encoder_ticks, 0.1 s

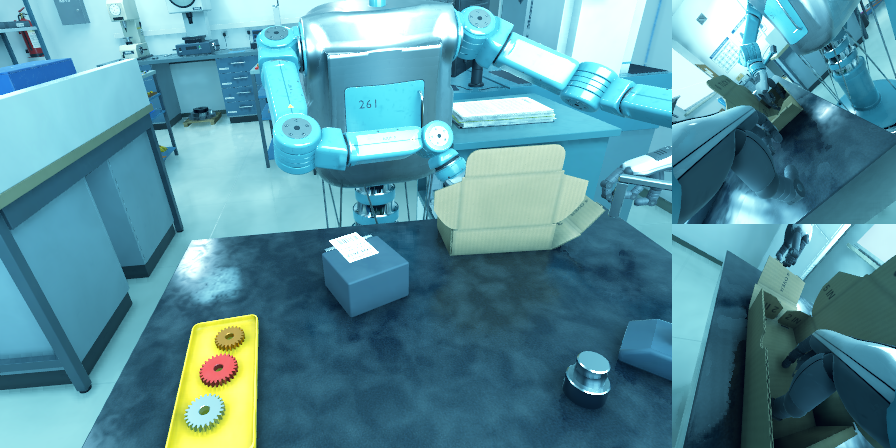R joints 72 4 -94 97 31 -64 56, 409 133 17, -1 0 -100, 69 73 0, 37, tips 14 10 124, 15 81 125, 7 44 73. L joints 54 51 -29 50 102 -106 -108, 466 424 59, -3 -20 -98, 14 97 -20, 26, tips 17 -18 107, 16 -76 109, 6 -43 75. Torso joints 245. Base. Camera 1129 -250 477, -87 9 -48, 15 99 -8
2866,2091,974,3153,2406,1315,2684,37,14,10,124,15,81,125,7,44,73,2664,2630,1714,2618,3206,842,819,26,17,-18,107,16,-76,109,6,-43,75,245,0,0,2048

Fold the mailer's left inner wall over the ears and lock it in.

2855,2094,964,3144,2392,1325,2687,36,15,11,125,15,82,125,7,44,74,2668,2627,1712,2611,3204,840,817,50,17,1,123,15,-98,125,6,-43,75,245,0,0,2048
